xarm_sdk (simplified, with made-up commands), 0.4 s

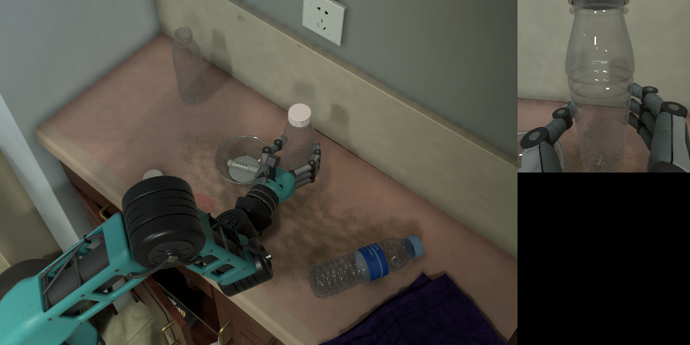R 365 -517 1083, 81 -58 -4, -58 -81 5, 55, tips 0 -38 122, 19 33 123, 0 32 123, -19 31 123. Camera -350 -408 2071, 56 -2 -83, -7 -100 -2
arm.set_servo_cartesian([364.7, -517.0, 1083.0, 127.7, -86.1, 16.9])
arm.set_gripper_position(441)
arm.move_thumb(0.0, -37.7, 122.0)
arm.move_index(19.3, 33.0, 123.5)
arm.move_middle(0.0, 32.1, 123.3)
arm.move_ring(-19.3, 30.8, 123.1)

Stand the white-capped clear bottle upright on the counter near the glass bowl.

arm.set_servo_cartesian([364.7, -517.1, 1082.0, 127.6, -86.0, 16.0])
arm.set_gripper_position(430)
arm.move_thumb(0.0, -38.6, 122.0)
arm.move_index(19.3, 32.0, 123.5)
arm.move_middle(0.0, 30.6, 123.1)
arm.move_ring(-19.3, 29.8, 123.0)
